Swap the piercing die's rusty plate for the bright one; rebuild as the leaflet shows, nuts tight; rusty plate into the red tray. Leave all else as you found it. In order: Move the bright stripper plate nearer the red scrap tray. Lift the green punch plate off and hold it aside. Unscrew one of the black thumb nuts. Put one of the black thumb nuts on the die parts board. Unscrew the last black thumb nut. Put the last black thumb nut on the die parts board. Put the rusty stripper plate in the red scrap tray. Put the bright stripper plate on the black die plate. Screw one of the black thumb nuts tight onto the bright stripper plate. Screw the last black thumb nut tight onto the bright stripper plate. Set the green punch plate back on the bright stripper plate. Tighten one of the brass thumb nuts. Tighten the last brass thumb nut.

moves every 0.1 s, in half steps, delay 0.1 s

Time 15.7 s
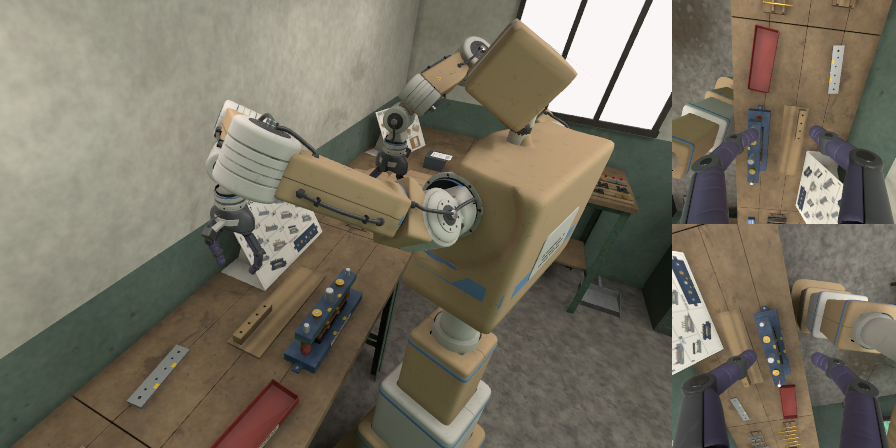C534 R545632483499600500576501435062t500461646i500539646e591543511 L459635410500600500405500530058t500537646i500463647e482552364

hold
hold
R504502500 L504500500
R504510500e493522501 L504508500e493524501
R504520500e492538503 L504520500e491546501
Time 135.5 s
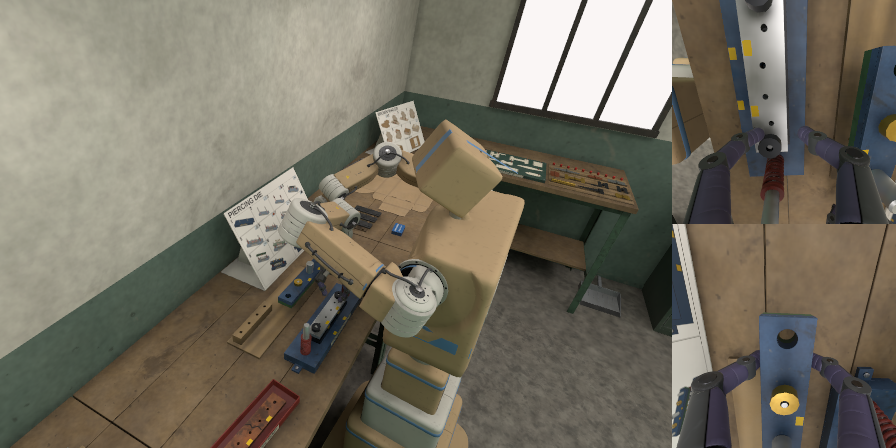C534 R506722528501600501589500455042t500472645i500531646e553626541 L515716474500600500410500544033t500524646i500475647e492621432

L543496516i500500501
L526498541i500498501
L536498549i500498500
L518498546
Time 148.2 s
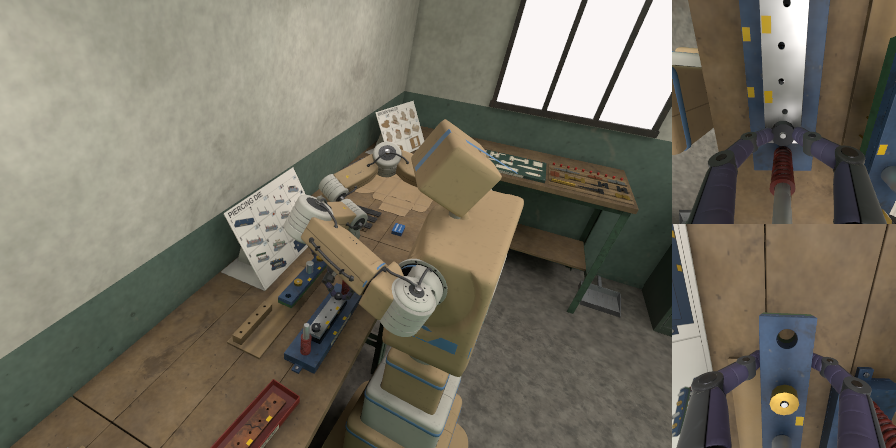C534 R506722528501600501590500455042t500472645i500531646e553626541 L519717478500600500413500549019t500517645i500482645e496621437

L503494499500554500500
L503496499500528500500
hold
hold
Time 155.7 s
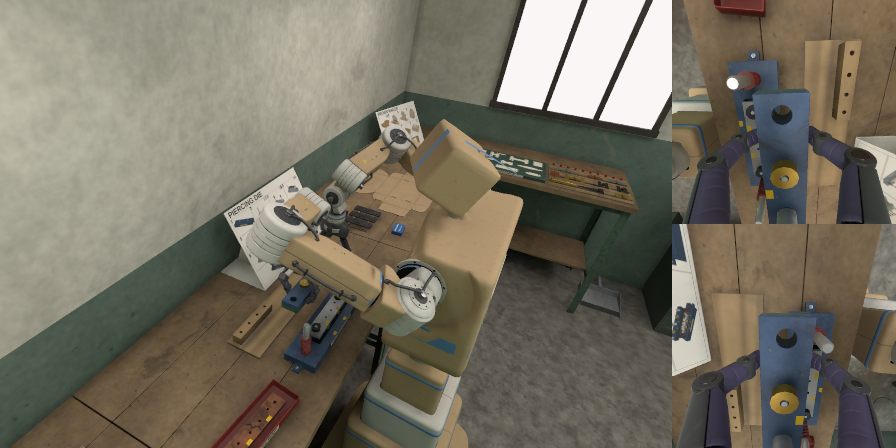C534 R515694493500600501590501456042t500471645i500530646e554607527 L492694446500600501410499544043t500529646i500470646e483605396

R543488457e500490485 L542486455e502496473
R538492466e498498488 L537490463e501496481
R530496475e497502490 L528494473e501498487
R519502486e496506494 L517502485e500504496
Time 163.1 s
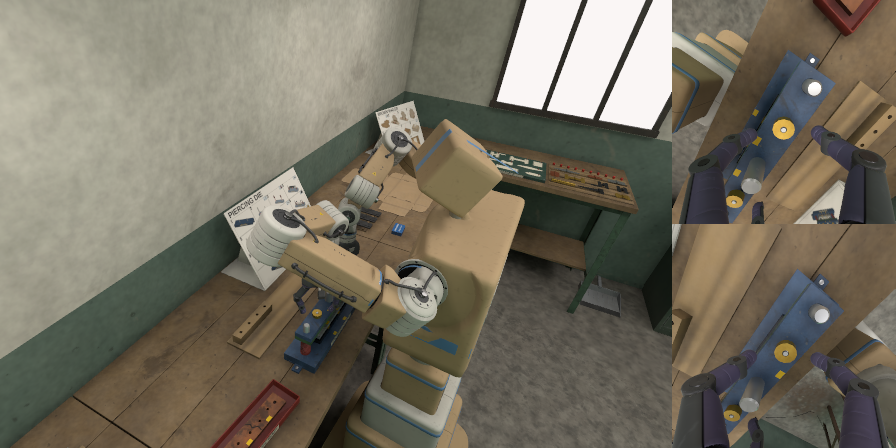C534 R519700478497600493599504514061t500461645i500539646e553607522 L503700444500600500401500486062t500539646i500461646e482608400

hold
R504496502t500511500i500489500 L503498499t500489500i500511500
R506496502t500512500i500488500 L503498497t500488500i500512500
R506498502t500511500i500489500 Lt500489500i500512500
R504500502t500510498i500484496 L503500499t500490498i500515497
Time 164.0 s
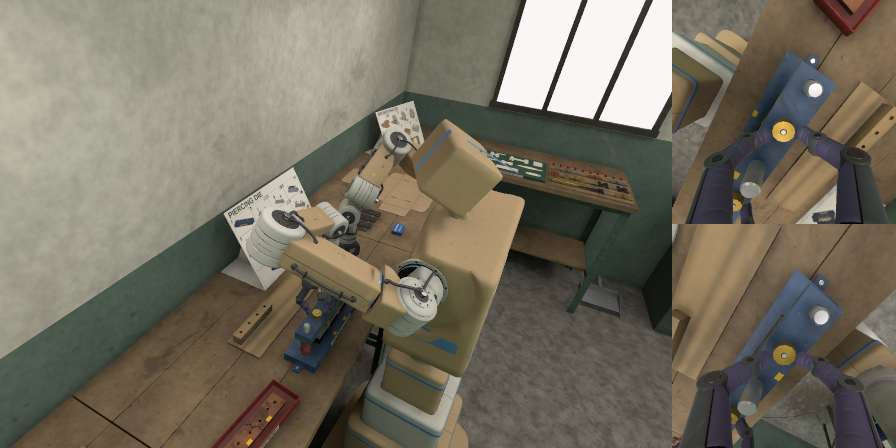C534 R519702478497600493599504514024t500479645i500519645e552608522 L503701444500600500401500486023t500521645i500482644e482609400

R502506501i500509503 L502508501i500490503
R502504501i500506501 L502506501
R504500502i500502500 Li500498501
hold
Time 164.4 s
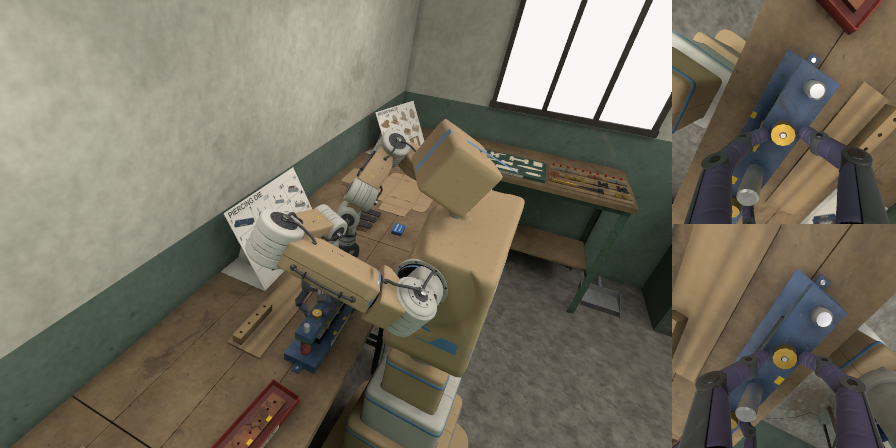C534 R519703478497600493599504514035t500474646i500526647e552609522 L503703444500600500401500486035t500526646i500474647e482610401

Ri500499500 L504496500
hold
Rt500504500i500495500 Lt500496500i500505500
Ri500495500
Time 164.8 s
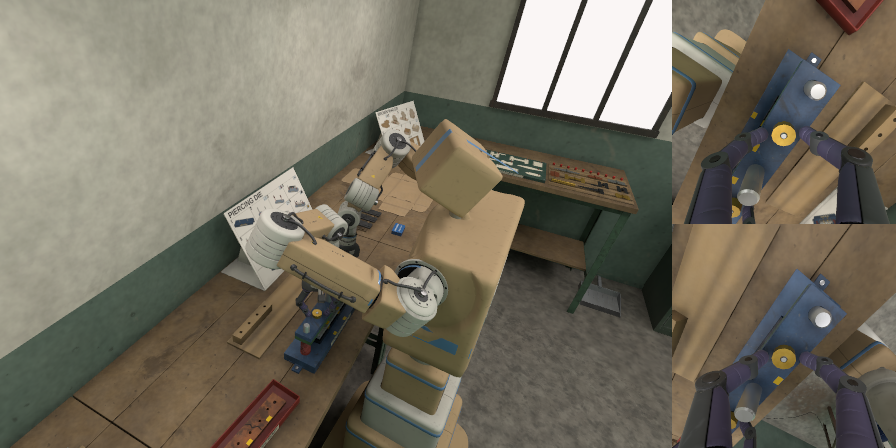C534 R519703478497600493599504514033t500475646i500525647e552609522 L503703444500600500401500486034t500525646i500475647e482610401

Rt500504500i500495500 Lt500496500i500505500
Rt500504500i500495500 Lt500496500i500505500
Rt500504500i500495500 Lt500496500i500505500
Rt500499500i500499499 Lt500499500i500502500
Rt500514494i500477490 Lt500486494i500523490
Rt500529485i500458474 Lt500471485i500542474
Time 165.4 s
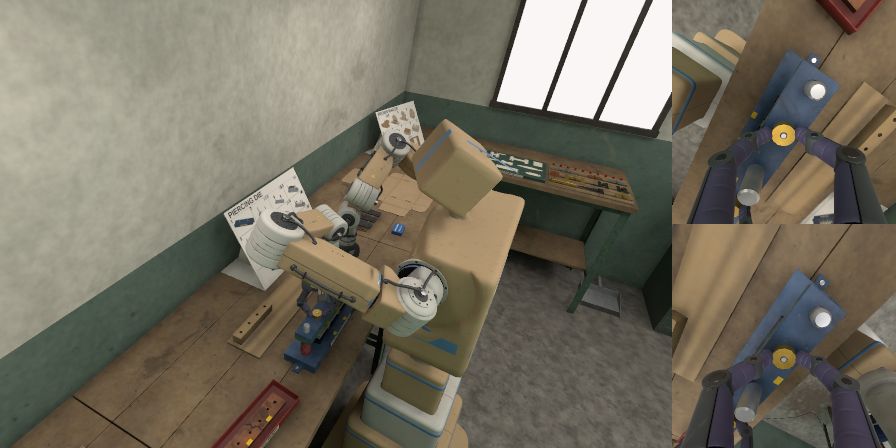C534 R519703478497600493599504514022t500480645i500519646e552609522 L503703444500600500401500486023t500520646i500481647e482610401

R503498499500504500500t500539475i500448458 L504498502500504500500t500461475i500553458
R502496501499526497500t500538476i500449460 L502496501500524500500i500551459e504494502
R502496501499548497500 L502496501500548500500i500551460
R504496500499560497500 L504496502499560502500
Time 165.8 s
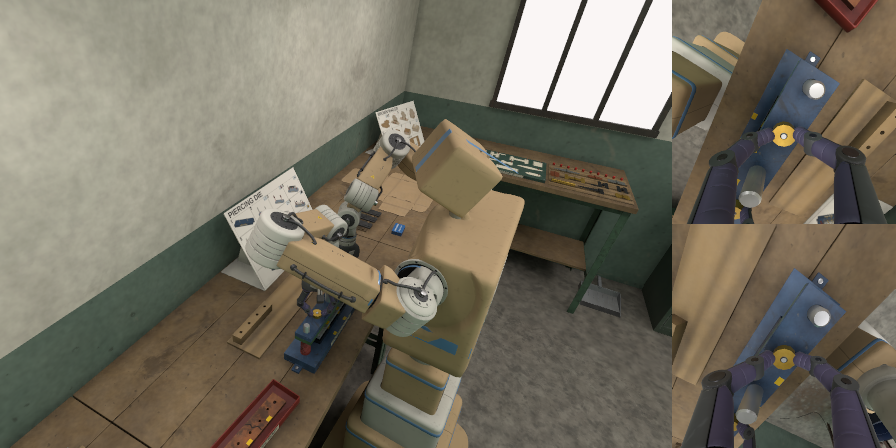C534 R519703478497600493600503501018t500482644i500518645e551611523 L503703444500600500400500498019t500517644i500482646e482609401

R504496500497562497500 L504496500499562502500t500463477
R504496502497560497500 L504496500500562500500
R502496501497560497500 L504496500500560500500
R503496499499562497500 L504496500500562500500
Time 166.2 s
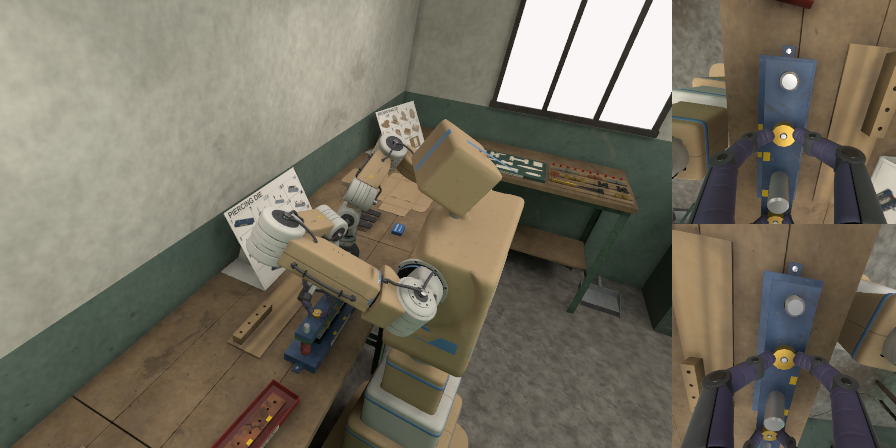C534 R519703478497600493590500457018t500483644i500518645e551614524 L503703444500600500410500543019t500518644i500482646e482609401

R504496500499562497500 L504496500500562500500e504492500
R504496500498562495500 L504496500500562500500
R502496501498558495500e499504502 L504494500500558500500
R502496501499536497500 L504494500500536500500
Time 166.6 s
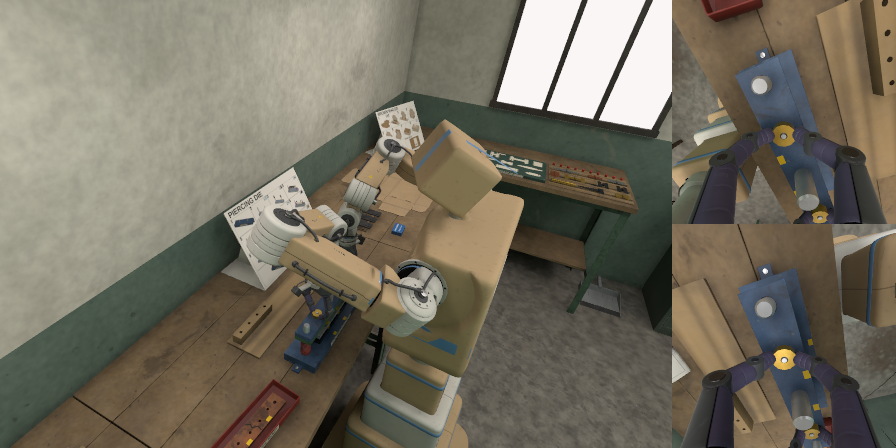C534 R519703478497600494562497422018t500483644i500518645e550616525 L503703444500600500437500578019t500518644i500482646e483608401

L504496500
hold
hold
R504496502498522499500
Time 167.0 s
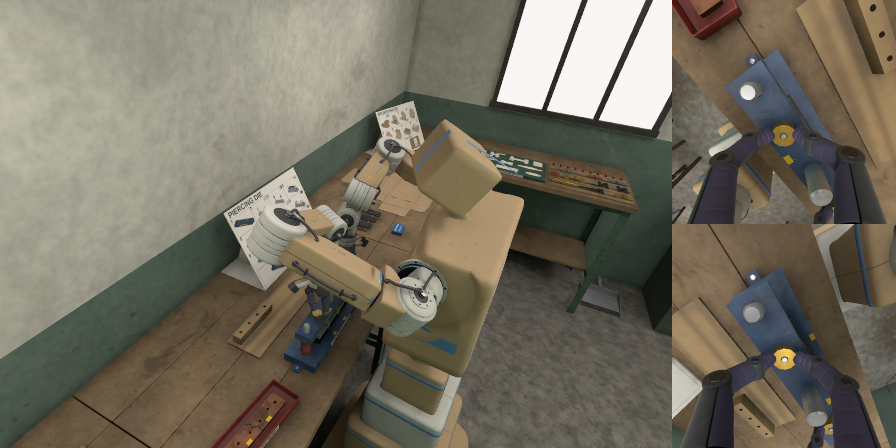C534 R519703478497600494554497416018t500483644i500518645e550616524 L503703444500600500446500584019t500518644i500483646e483608401

R504496502499540497500
R504496500497546497500e500498500
R503496499497546497500t500535478i500448459
R504496502498530499500
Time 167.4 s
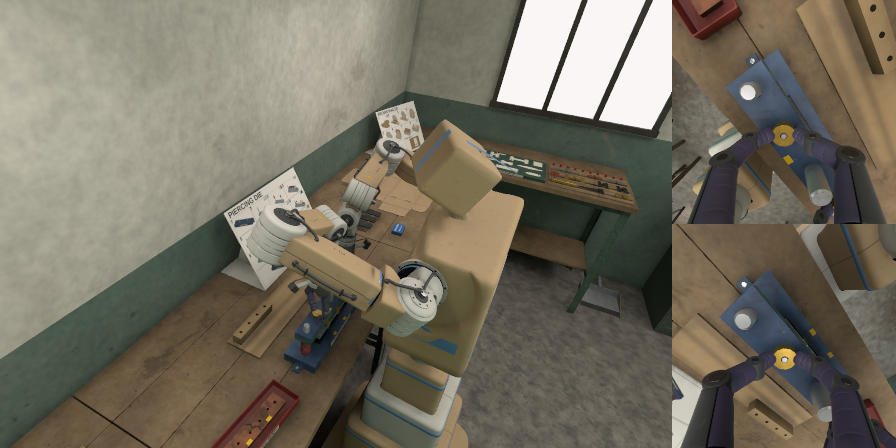C534 R519703478497600493526494404018t500483644i500518646e550616525 L503703444500600500445500584019t500518644i500482646e483608401

R504496502
R504496502500504500500
hold
Rt500528486i500457473 Lt500471484i500543473
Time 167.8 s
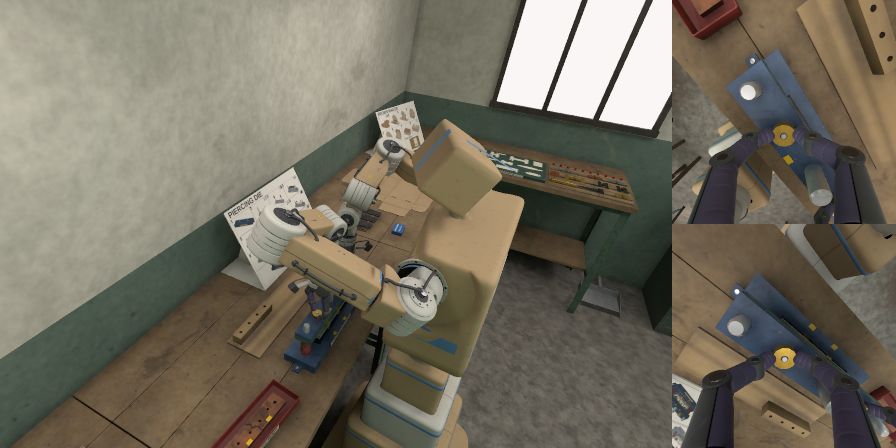C534 R519703478497600494522495403019t500483644i500518646e550616525 L503703444500600500445500584019t500518644i500482646e483608401

Rt500510496i500483494 Lt500489496i500517494
Rt500499500i500501500 Lt500501500i500499500
Rt500497500i500503500 Lt500503500i500497500
Rt500495500i500504500 Lt500504500i500495500
Rt500489501i500510500 Lt500510500i500489500
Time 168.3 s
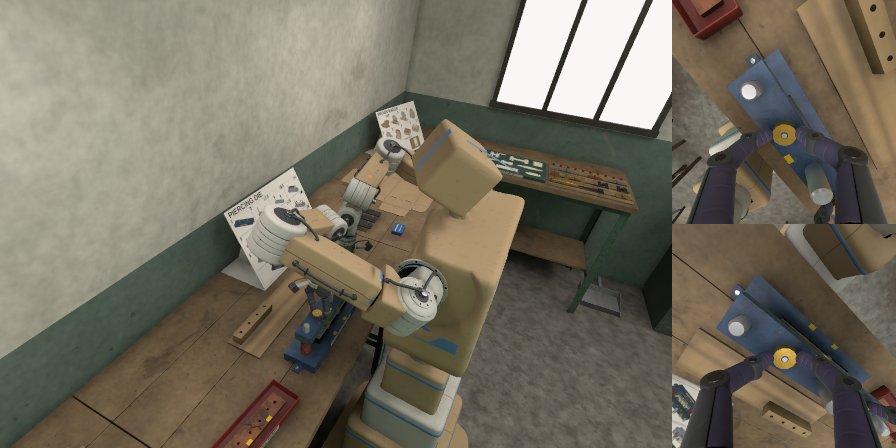C534 R519703478497600494521494402026t500479644i500522646e550616525 L503703444500600500446500584026t500522645i500479646e483608401

Lt500511501
Rt500494501 Lt500506501i500493500
Rt500498501i500502500
hold
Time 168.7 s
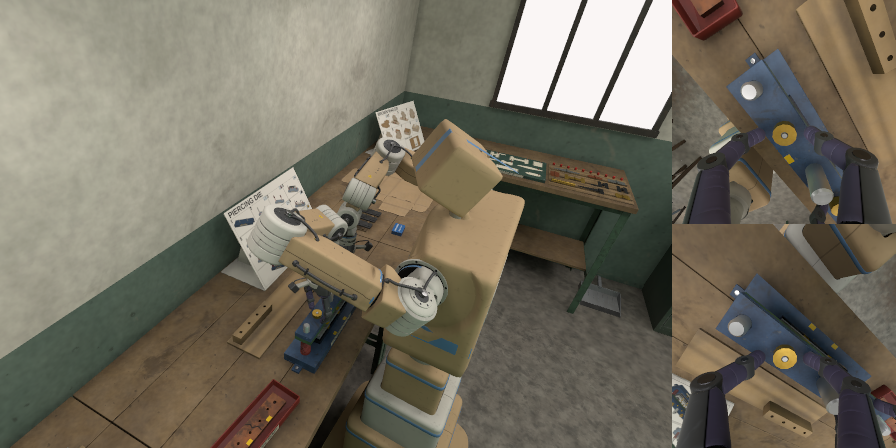C534 R519703478497600494521494402043t500470646i500530647e550616525 L503703444500600500446500584044t500530646i500470646e483608401

R504494500 L502494501
R504476500 L502476501
R504454502e512468498 L503454499
R507440505e520448498 L501436492
R514438508500496500500e524446504 L499430482500496500500
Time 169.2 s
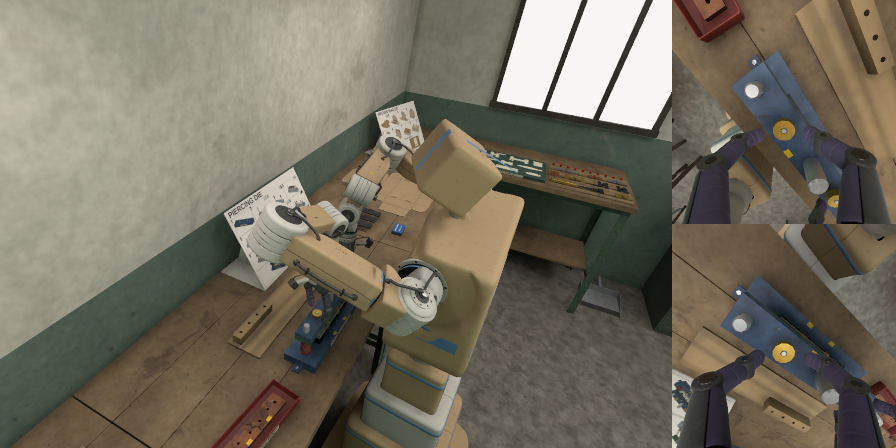C534 R520696478497600494521494402043t500470646i500530647e552609525 L503696443500600500446500584044t500530646i500470646e485602397

R524444516503486499500e526454511 L490428461500484500500
R533450524505476498500 L482430443500474500500
R544450531505468498500 L479434435500472500500e525470413
R551448538505464498500 L479440435497474501500e533468420
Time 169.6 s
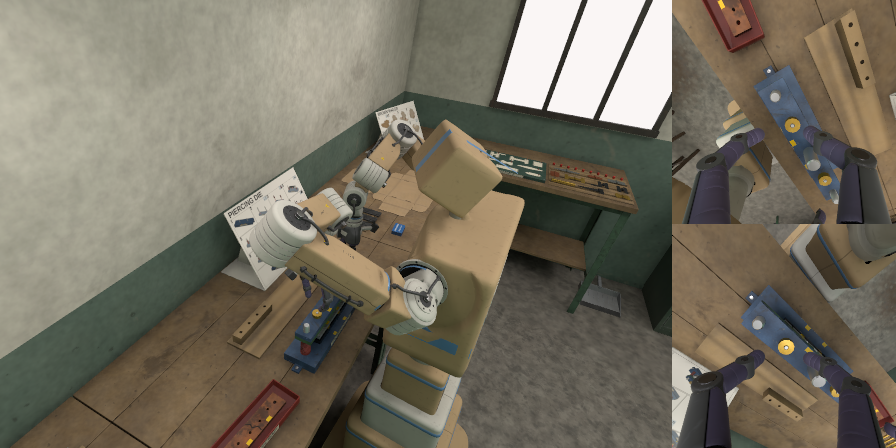C534 R526684483498600496536497407043t500470646i500530647e558600529 L499680432500600501434499575044t500530646i500470646e489595380

R554450542505464498500e548448526 L484450448497480501500e529478439
R549456538506466496500e550450516 L491466464498486499500e523486460
R542462530506472496500 L495480481498492499500
R530472521503480497500
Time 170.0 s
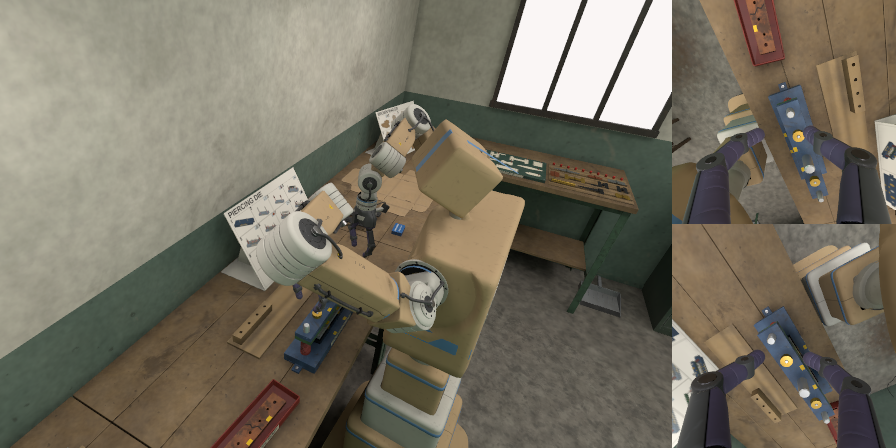C534 R536675490499600499558500418043t500470646i500530647e568590534 L496673424500600501426499567044t500530646i500470646e495592369

R516484513503490499500
hold
hold
hold
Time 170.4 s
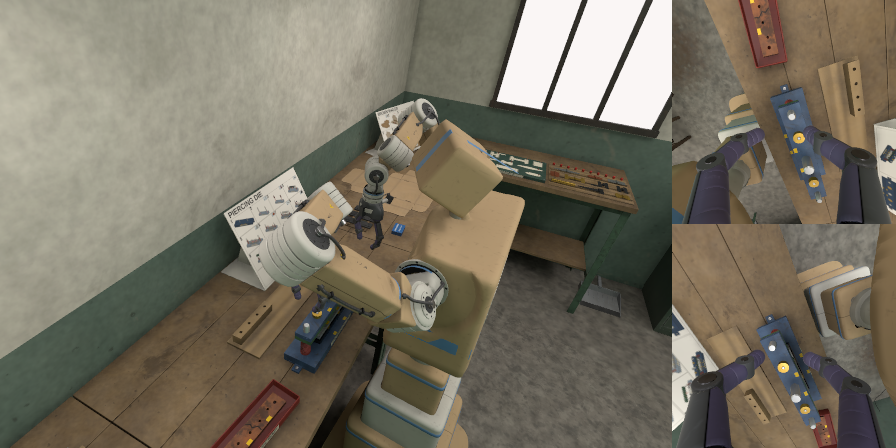C534 R537673492500600500561500421043t500470646i500530647e570589535 L496673424500600500425500567044t500530646i500470646e495592370

hold
hold
hold
hold
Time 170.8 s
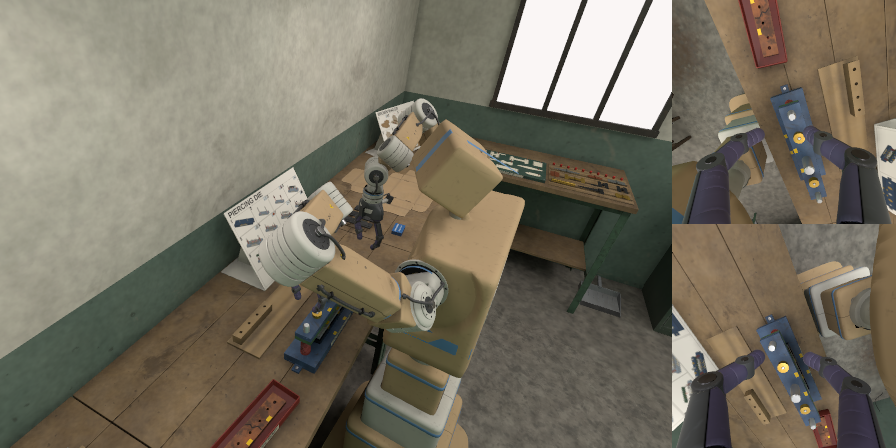C534 R537673492500600501561500421043t500470646i500530647e570589535 L496673424500600500425500567044t500530646i500470646e495592370

hold
hold
hold
hold
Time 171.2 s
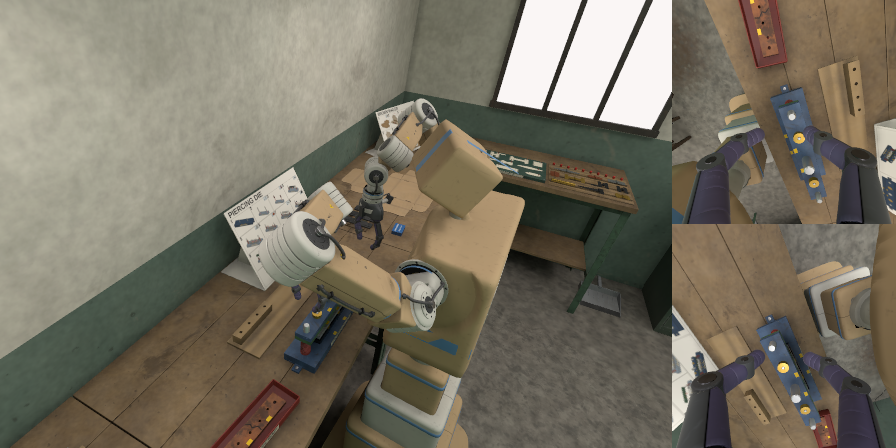C534 R537673492500600501561500421043t500470646i500530647e570589535 L496673424500600500426500567044t500530646i500470646e495592370

done
